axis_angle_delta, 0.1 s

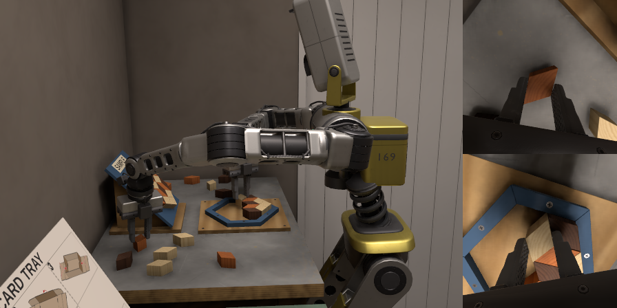R 331 -175 52, 0 0 -100, -81 -59 0, 32. L 589 138 38, 12 -17 -98, -82 -57 0, 32. Base. Camera 240 1313 538, 8 -97 -23, -100 -8 -2

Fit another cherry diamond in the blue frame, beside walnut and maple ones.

right position: 0.0 0.0 0.0; gripper: 4.7
left position: 0.0 0.0 0.0; gripper: 2.9
